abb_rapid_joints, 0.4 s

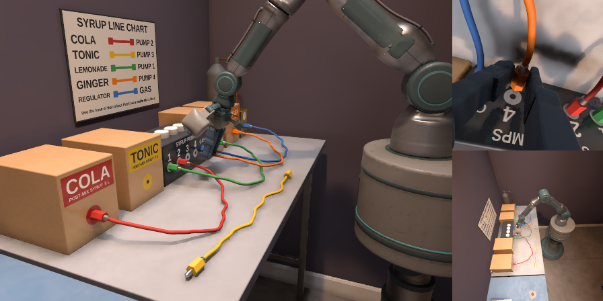R joints -27 41 103 -5 18 8, 588 282 61, 28 12 -95, -39 92 0, 19. Torso joints 236. Base. Camera -217 977 382, 69 -67 -28, -70 -72 0
MoveAbsJ [-27.4,41.2,103.4,-4.6,17.6,8.3], vmax, fine, tool0;
g_MoveTo 19.5;
Set_torso [236.4];
Set_base [0.0,0.0,0.0];

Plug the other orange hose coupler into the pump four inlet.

MoveAbsJ [-27.2,42.2,101.6,-4.2,18.5,7.9], vmax, fine, tool0;
g_MoveTo 0.0;
Set_base [0.1,0.0,0.0];
